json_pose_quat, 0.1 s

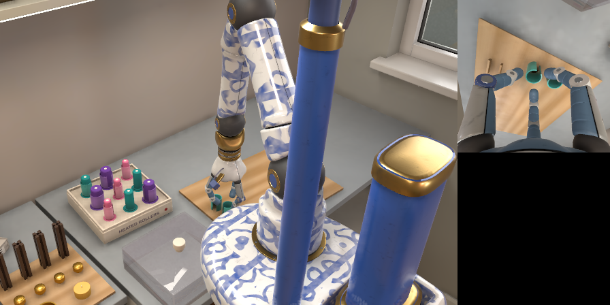R 351 -106 845, 0 0 -100, 99 -15 0, 41, tips 0 -29 147, 24 14 146, -25 15 146. Base. Camera -419 674 1750, 58 -59 -56, -70 -71 2
{"arm": {"position": [0.351, -0.106, 0.845], "rotation": [0.002, 0.758, 0.652, -0.001], "gripper": 0.041, "thumb": [0.000, -0.029, 0.147], "index": [0.024, 0.014, 0.146], "middle": [-0.025, 0.015, 0.146]}, "base": [0.000, 0.000, 0.000]}

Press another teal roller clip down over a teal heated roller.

{"arm": {"position": [0.352, -0.105, 0.828], "gripper": 0.033, "thumb": [0.000, -0.023, 0.147], "index": [0.020, 0.012, 0.146], "middle": [-0.021, 0.013, 0.146]}}
